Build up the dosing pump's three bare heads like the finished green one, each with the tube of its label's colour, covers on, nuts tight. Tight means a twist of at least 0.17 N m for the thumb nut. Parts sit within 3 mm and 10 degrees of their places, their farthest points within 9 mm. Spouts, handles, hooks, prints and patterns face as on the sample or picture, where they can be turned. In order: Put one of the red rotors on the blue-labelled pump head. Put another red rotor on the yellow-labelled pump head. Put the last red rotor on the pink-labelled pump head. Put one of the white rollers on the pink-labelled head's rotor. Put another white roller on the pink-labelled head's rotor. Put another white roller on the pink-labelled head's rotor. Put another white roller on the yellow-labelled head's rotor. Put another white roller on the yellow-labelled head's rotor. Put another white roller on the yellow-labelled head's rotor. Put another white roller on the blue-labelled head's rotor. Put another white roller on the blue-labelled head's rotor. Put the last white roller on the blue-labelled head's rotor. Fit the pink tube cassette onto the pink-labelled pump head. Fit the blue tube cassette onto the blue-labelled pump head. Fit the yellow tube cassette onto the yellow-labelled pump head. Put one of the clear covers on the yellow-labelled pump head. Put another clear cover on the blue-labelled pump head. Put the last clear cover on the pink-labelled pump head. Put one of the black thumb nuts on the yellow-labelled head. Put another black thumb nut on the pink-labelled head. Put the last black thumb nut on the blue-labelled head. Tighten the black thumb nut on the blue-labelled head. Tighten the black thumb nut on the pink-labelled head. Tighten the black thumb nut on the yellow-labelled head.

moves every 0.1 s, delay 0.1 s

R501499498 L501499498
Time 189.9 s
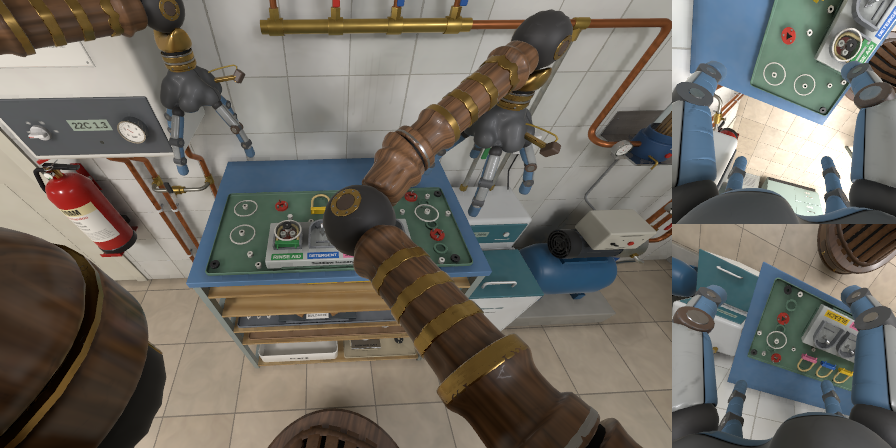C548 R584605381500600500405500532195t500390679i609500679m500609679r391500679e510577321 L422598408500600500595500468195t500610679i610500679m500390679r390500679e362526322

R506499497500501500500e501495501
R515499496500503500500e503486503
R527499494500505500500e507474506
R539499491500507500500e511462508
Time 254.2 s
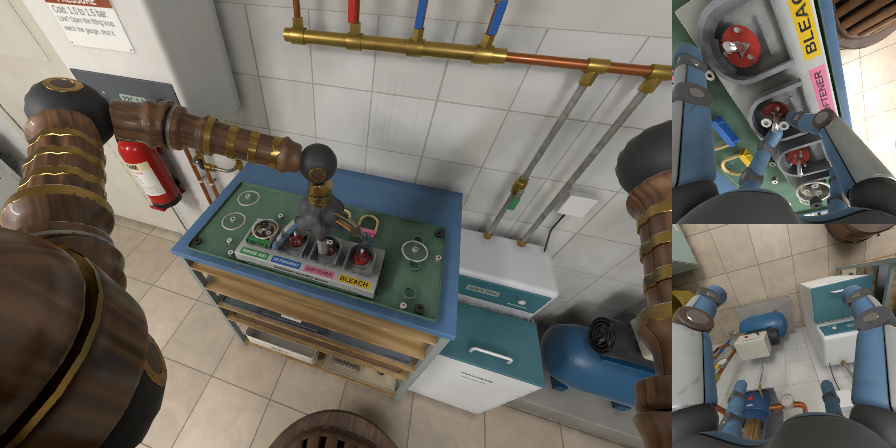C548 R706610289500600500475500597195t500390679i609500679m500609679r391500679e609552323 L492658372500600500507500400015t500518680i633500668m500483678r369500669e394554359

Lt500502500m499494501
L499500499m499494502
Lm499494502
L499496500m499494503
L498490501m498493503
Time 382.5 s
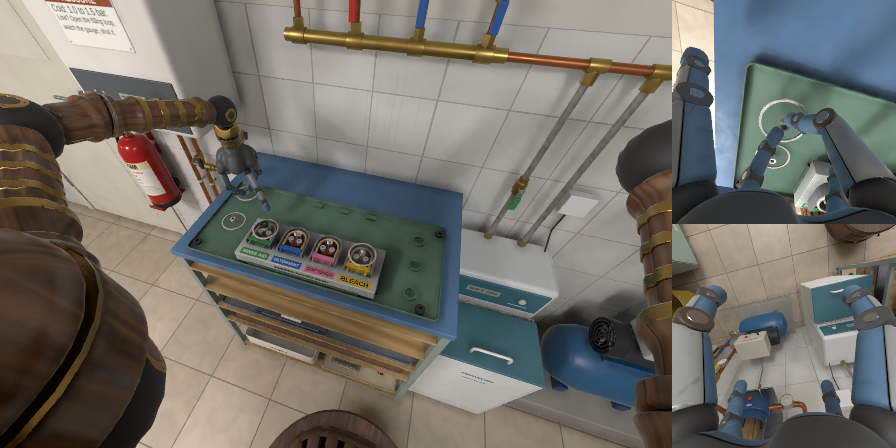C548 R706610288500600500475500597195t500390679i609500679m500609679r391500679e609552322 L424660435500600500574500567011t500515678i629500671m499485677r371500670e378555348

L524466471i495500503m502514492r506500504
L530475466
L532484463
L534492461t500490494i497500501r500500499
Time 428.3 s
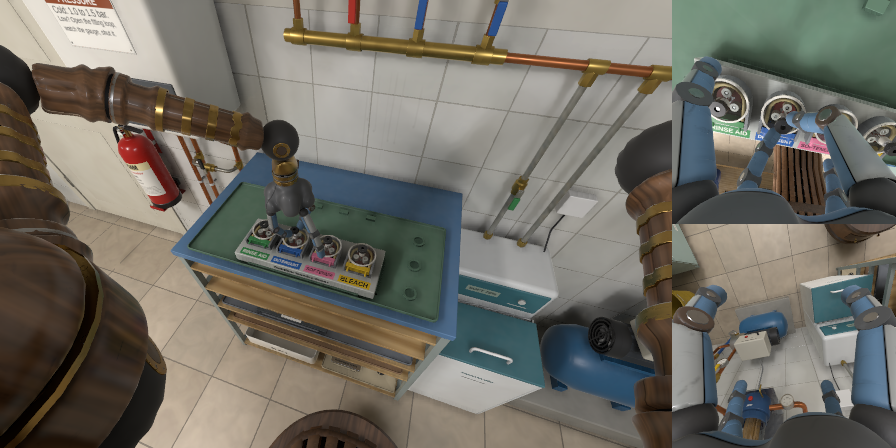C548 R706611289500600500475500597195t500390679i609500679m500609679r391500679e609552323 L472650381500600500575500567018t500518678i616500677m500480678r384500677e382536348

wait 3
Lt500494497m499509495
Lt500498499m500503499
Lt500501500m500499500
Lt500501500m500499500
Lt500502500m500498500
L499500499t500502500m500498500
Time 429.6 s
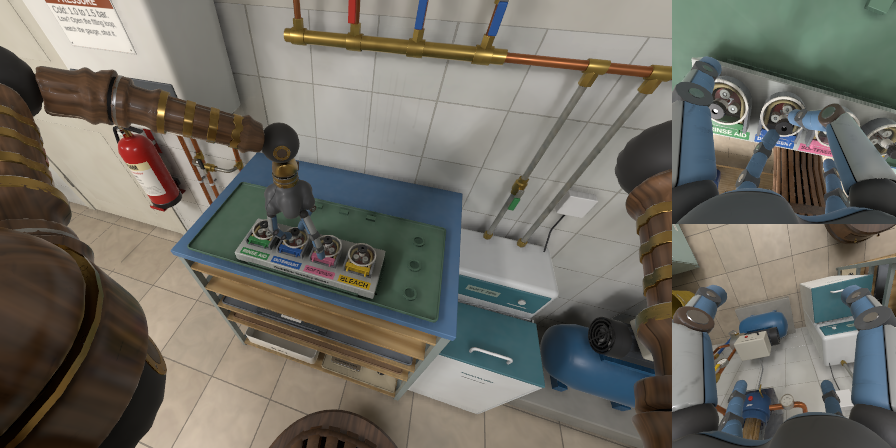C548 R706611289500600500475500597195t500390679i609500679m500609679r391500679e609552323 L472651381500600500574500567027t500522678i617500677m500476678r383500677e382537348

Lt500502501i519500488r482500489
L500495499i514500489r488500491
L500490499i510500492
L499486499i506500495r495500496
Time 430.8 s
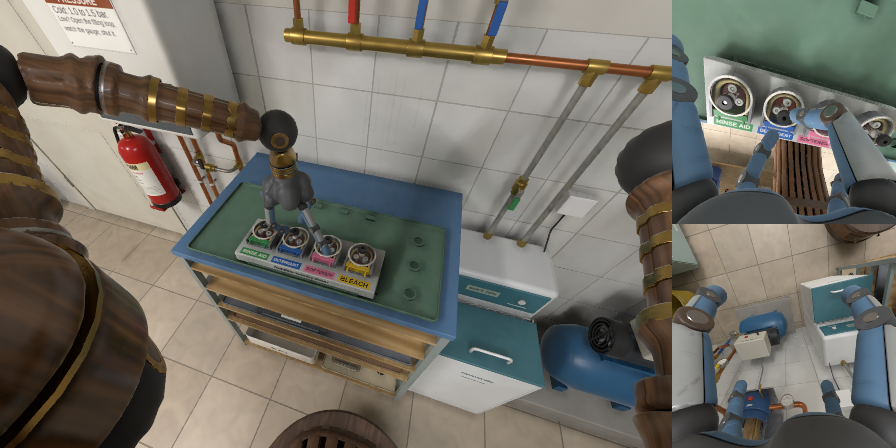C548 R706611289500600500475500597195t500390679i609500679m500609679r391500679e609552323 L472644381500600500574500567031t500525679i646500657m500475678r358500661e382533346

Lt500513504i494500504m500487504r500500499
Lt500539508i484500511m500460508r512500508
Lt500560505i473500516m500434504r526500516
Lt500564497i475500513m500431496r530500516
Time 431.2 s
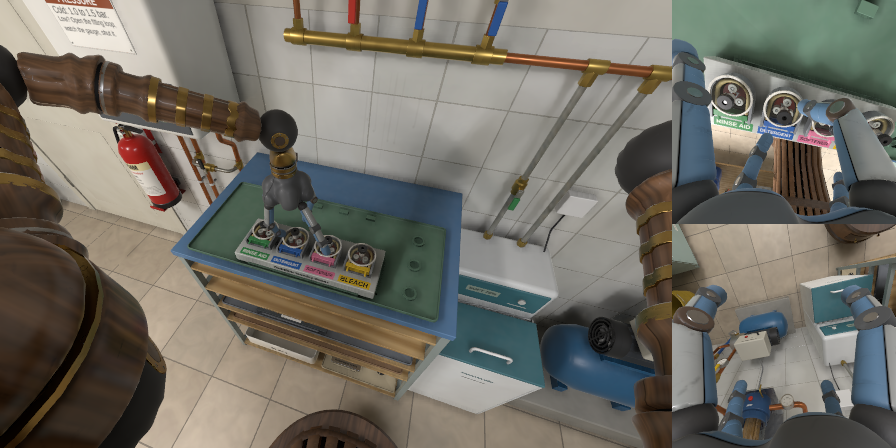C548 R706611289500600500475500597195t500390679i609500679m500609679r391500679e609552323 L472644381500600500574500567081t500551686i633500668m500451685r364500665e382533346

Lt500545492i482500507m500451492r522500511
Lt500526493i491500503
Lm500491497
hold
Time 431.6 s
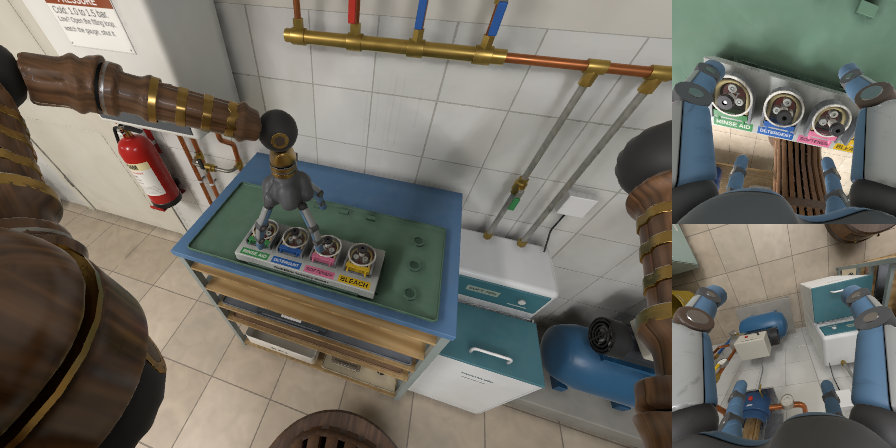C548 R706611289500600500475500597195t500390679i609500679m500609679r391500679e609552323 L472644381500600500574500567195t500609679i611500678m500392679r389500678e382533346

Lt500501500
L500499499500495500500t500487500i495500500m500505500r505500500
L500499499500485500500i489500500m500510500r511500500e502503502
L499499499500477500500t500489500i488500500m500511500r512500500
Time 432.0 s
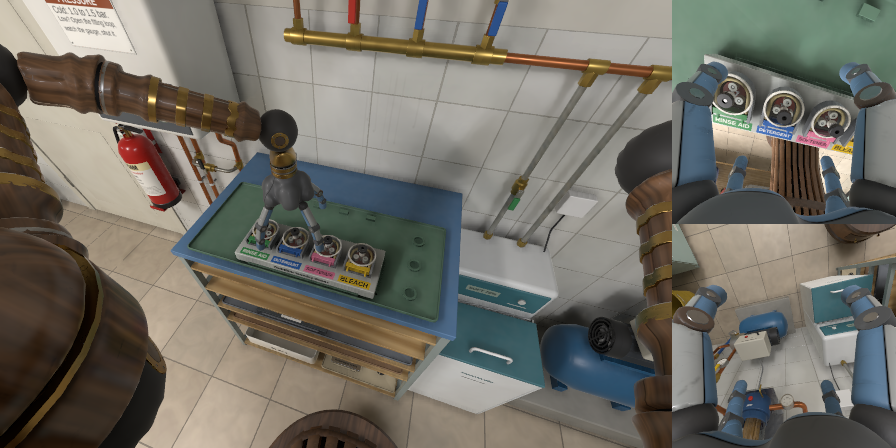C548 R706611289500600500475500597195t500390679i609500679m500609679r391500679e609552323 L472644381500600500570500571190t500603679i607500679m500394679r393500679e382533346

L499499499500475500500t500493500i489500500m500511500r511500500
L500499499500475500500t500495500i489500500m500511500r511500500
L500499499501475500500t500495500i489500500m500511500r511500500
L500499499501475500500t500495500i489500500m500511500r511500500
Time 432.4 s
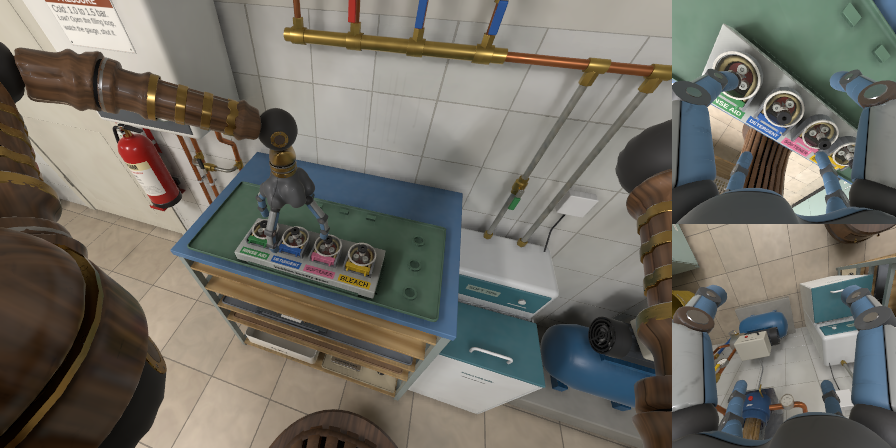C548 R706610289500600500475500597195t500390679i609500679m500609679r391500679e609552323 L472644381500600500539500592165t500593679i592500679m500408679r409500679e382531346

L500499498500475500500t500493500i489500500m500511500r511500500
L499499498500475500500t500493500i489500500m500511500r511500500
L499499499500475500500t500492500i489500500m500511500r511500500
L500499499500476500500t500492500i489500500m500511500r512500500
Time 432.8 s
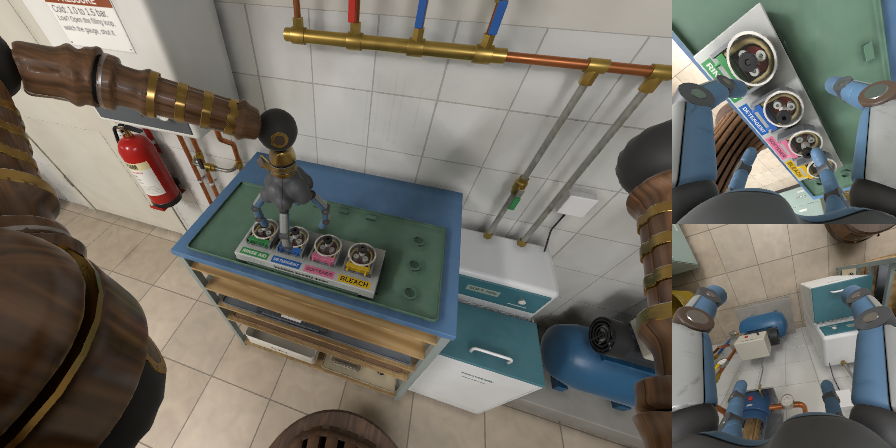C548 R706610289500600500475500597195t500390679i609500679m500609679r391500679e609552323 L472644381500600500501500600144t500585679i578500679m500422679r422500679e383529346

L500499499500476500500t500491500i488500500m500511500r512500500e499512504
L500499499500475500500t500491500i488500500m500512500r512500500e495520504
L499500499500475500500t500491500i488500500m500512500r512500500
L499500499500475500500t500491500i488500500m500512500r512500500
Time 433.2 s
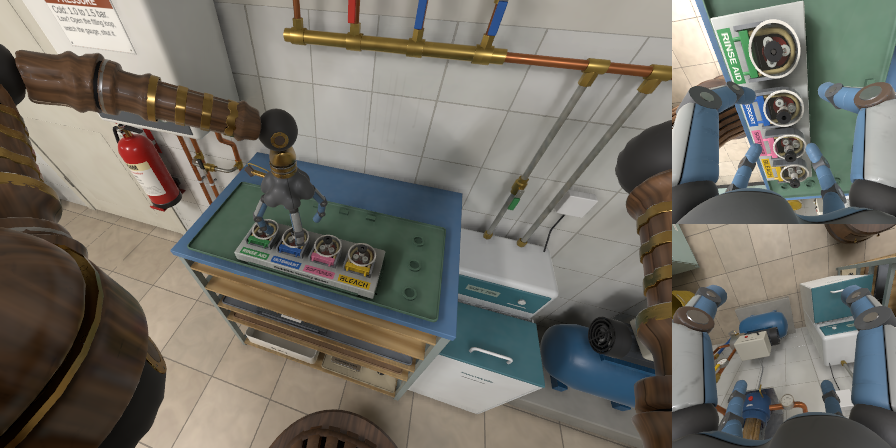C548 R706611289500600500475500597195t500390679i609500679m500609679r391500679e609552323 L472644381500600500464500593119t500574679i564500679m500435679r436500679e382532346

L500499499500475500500t500489500i488500500m500513500r512500500
L501499499500475500500t500488500i487500500m500513500r513500500
L500499499500475500500t500488500i487500500m500513500r513500500
L500499499500475500500t500487500i487500500m500513500r513500500
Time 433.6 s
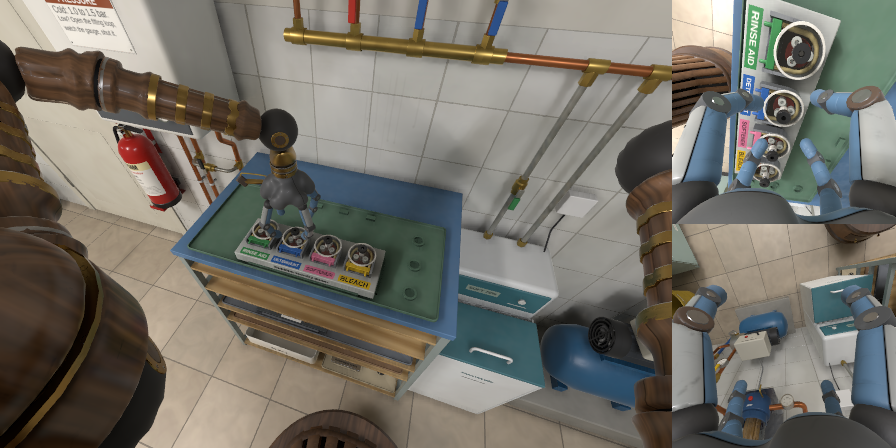C548 R706611289500600500475500597195t500390679i609500679m500609679r391500679e609552323 L472644381500600500431500573090t500560679i550500679m500450679r451500679e382531346

L499499499500476500500t500487500i487500500m500513500r513500500e503500502
L499499499500476500500t500487500i487500500m500513500r513500500
L499499499500475500500t500487499i487500499m500514499r513500499
L500499499500475500500t500487499i493500499m500507499r507500499
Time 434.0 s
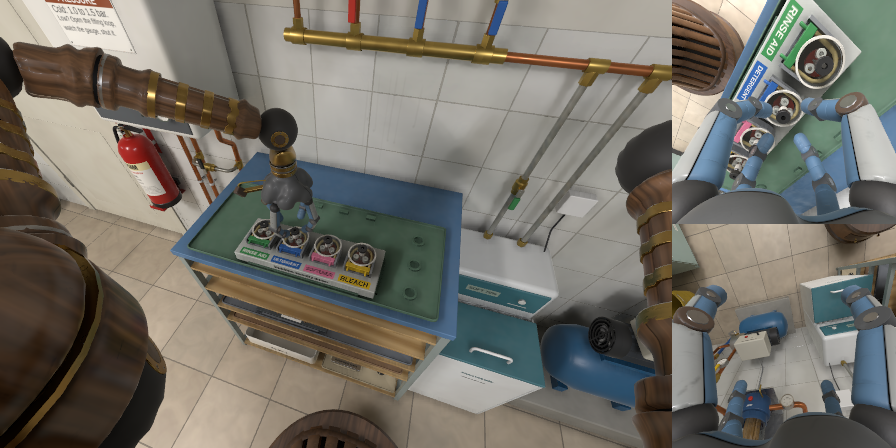C548 R706610289500600500475500597195t500390679i609500679m500609679r391500679e609552323 L472644381500600500409500542059t500544679i534500680m500466680r466500680e383529346

L500499499501476500500t500487500i494500500m500507500r506500500
L500499499501481500500t500489500i496500500m500503500r503500500
L500499499500490500500t500499499i494500498m500506498r506500498
Lt500491495i482500491m500518491r518500491
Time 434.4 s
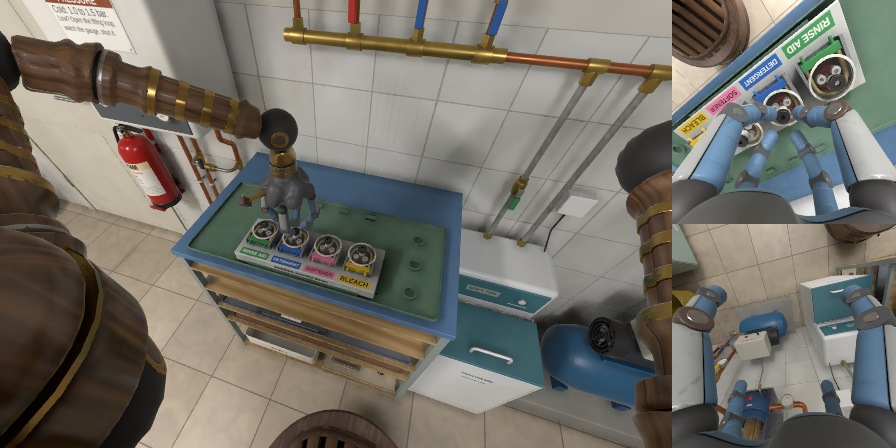C548 R706610289500600500475500597195t500390679i609500679m500609679r391500679e609552323 L472643381500600500401500511035t500529679i526500679m500474679r474500679e384527346

Lt500499500i499500500m500501500r501500500
Lt500492497i492500496m500508496r508500496
Lt500487494i485500491m500515491r515500491
Lt500483491i478500486m500522486r522500486
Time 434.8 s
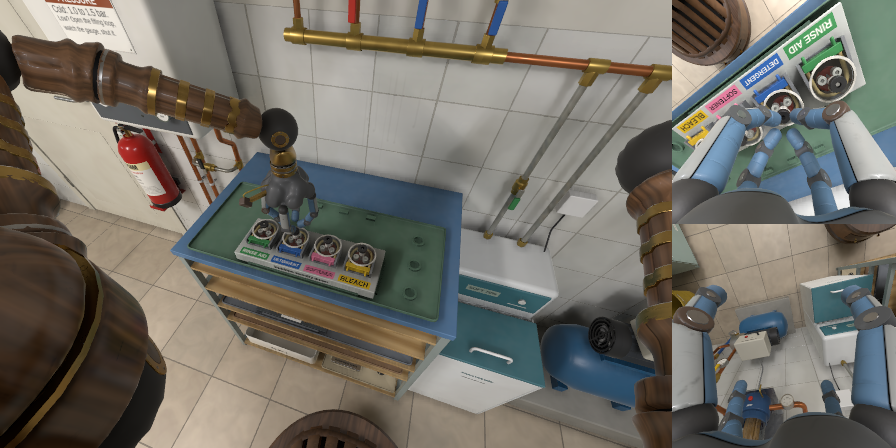C548 R706610289500600500475500597195t500390679i609500679m500609679r391500679e609552323 L472644381500600500401500511021t500523676i517500675m500483675r483500675e384527346

Lt500492496i489500493m500511493r511500493
Lt500511507i516499508m500484508r484499508
Li517499509r483499509
hold
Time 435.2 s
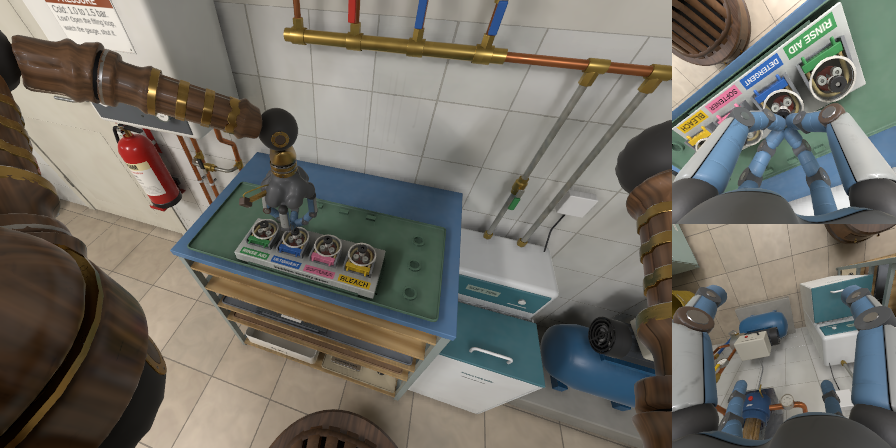C548 R706610289500600500475500597195t500390679i609500679m500609679r391500679e609552323 L472643381500600500401500511016t500520675i515501674m500484674r485501674e384527346

Li506499503r494499503
hold
hold
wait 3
L500504498
